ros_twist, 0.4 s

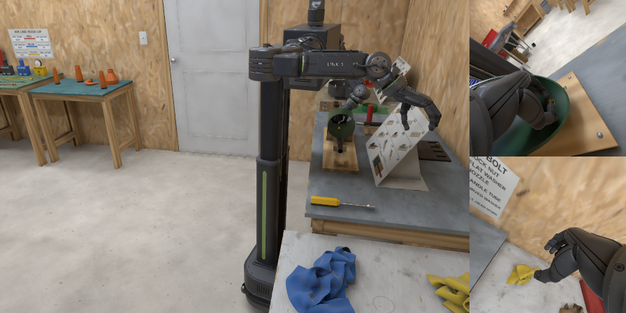R 461 -436 1252, 21 0 -98, 98 1 21, 45, tips 12 11 105, 18 67 105, 3 68 105, -11 68 102, -23 70 92. L 126 342 940, 0 0 -100, 92 39 0, 4, tips 16 -26 90, 16 -48 91, 6 -37 54, -9 -34 48, -18 -33 44. Base. Camera 409 -1439 1595, -41 80 -43, 90 44 -3

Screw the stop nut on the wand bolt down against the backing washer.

right_twist: {linear: {x: 0.004, y: 0.000, z: -0.001}, angular: {x: 0.00, y: 0.00, z: 0.00}}
right_gripper: {position: 0.044}
right_thumb: {thumb_x: 0.000, thumb_y: 0.000, thumb_z: 0.000}
right_index: {index_x: 0.000, index_y: 0.000, index_z: 0.000}
right_middle: {middle_x: 0.000, middle_y: 0.000, middle_z: 0.000}
right_ring: {ring_x: 0.000, ring_y: 0.000, ring_z: 0.000}
right_little: {little_x: 0.000, little_y: 0.000, little_z: 0.000}
left_twist: {linear: {x: 0.009, y: 0.000, z: -0.002}, angular: {x: 0.00, y: 0.02, z: 1.63}}
left_gripper: {position: 0.009}
left_thumb: {thumb_x: -0.002, thumb_y: 0.009, thumb_z: -0.001}
left_index: {index_x: 0.000, index_y: -0.009, index_z: 0.000}
left_middle: {middle_x: 0.000, middle_y: 0.000, middle_z: 0.005}
left_ring: {ring_x: 0.000, ring_y: 0.000, ring_z: 0.005}
left_little: {little_x: 0.002, little_y: 0.000, little_z: 0.003}
cmd_vel: {linear: {x: 0.000, y: 0.000}, angular: {z: 0.000}}
